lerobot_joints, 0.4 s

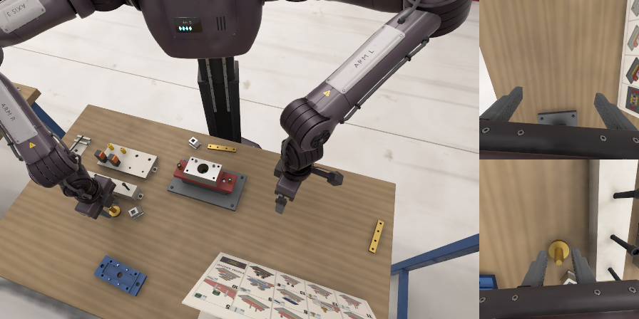R joints 86 57 -123 93 -53 -4 56, 438 -335 39, -1 0 -100, -94 34 0, 36. L joints 109 40 -127 107 -62 6 33, 458 201 172, 0 0 -100, 86 -51 0, 108. Torso joints 870. Base. Camera 745 81 857, -49 -1 -87, 3 100 -3
{"right_j1.pos": 85.8, "right_j2.pos": 56.5, "right_j3.pos": -123.4, "right_j4.pos": 93.1, "right_j5.pos": -53.4, "right_j6.pos": -4.2, "right_j7.pos": 55.8, "right_grip.pos": 33, "left_j1.pos": 108.7, "left_j2.pos": 40.4, "left_j3.pos": -127.2, "left_j4.pos": 106.8, "left_j5.pos": -62.3, "left_j6.pos": 6.3, "left_j7.pos": 33.0, "left_grip.pos": 98, "t1.pos": 869.8, "forward.pos": 0.0, "left.pos": 0.0, "turn_left.pos": 0.0}

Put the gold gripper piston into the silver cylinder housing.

{"right_j1.pos": 85.8, "right_j2.pos": 56.4, "right_j3.pos": -123.3, "right_j4.pos": 93.1, "right_j5.pos": -53.4, "right_j6.pos": -4.2, "right_j7.pos": 55.9, "right_grip.pos": 0, "left_j1.pos": 108.7, "left_j2.pos": 40.4, "left_j3.pos": -127.2, "left_j4.pos": 106.8, "left_j5.pos": -62.3, "left_j6.pos": 6.3, "left_j7.pos": 33.0, "left_grip.pos": 98, "t1.pos": 869.8, "forward.pos": 0.0, "left.pos": 0.1, "turn_left.pos": 0.0}
